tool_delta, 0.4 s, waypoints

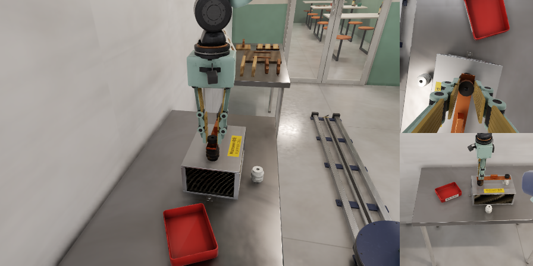R 26 398 670, 0 100 0, -98 0 17, 30. Camera 599, -2 51 86, 100 3 0

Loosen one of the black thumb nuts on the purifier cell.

R499499500501500423489
